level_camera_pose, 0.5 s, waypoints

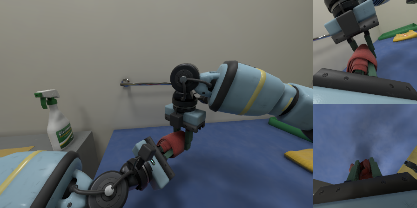R 84 231 306, 4 100 4, 67 0 -74, 29. L 60 225 292, 74 -5 68, 57 59 -58, 7. Base. Head -8 18. Camera 375, 0 31 95, 100 0 0
R521558326504600504567500426029 L515556323574495568557559442007 B500500500 E500500

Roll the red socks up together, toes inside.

R521558326504600504567500426017 L515556323574495568557559442008
